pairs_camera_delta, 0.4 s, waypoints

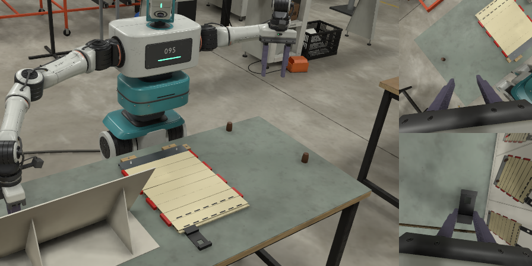R -536 274 1368, -8 86 50, 54 46 -70, 44. L 282 -228 1787, -7 94 35, -99 -3 -12, 65. Base. Camera 1006, 8 -86 -50

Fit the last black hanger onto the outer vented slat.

R: position x=+4 y=-51 z=-30 rotation rx=+0.1 ry=+0.0 rz=+0.0 grip=-5 | L: position x=+0 y=+0 z=+0 | base forward=+0 left=+0 turn_left=+0.0
